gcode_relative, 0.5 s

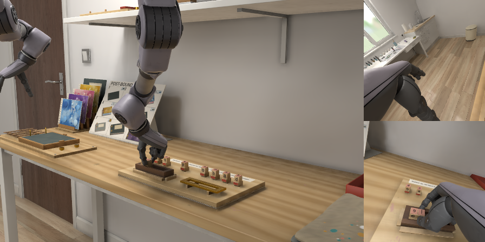R 246 -263 61, 29 9 -95, 25 -97 -1, 6, tips 15 31 125, 22 59 126, 5 44 68, -12 41 60, -27 39 55. L 578 177 257, 16 -2 -99, -1 -100 2, 96, tips 15 12 123, 26 -105 124, 5 -106 125, -16 -106 122, -40 -102 103. Camera -960 -29 406, 95 -27 -17, -27 -96 0

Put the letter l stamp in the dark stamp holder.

T1 G91 G1 X1.0 Y-0.5 Z9.3 A0.0 B0.0 C0.0 S22.9
T1 M100 (thumb) 0.2 -12.6 -0.3
T1 M100 (index) 1.2 10.7 0.1
T1 M100 (middle) 0.0 0.0 3.8
T1 M100 (ring) -0.1 -0.5 3.2
T1 M100 (little) -0.2 -1.1 3.6
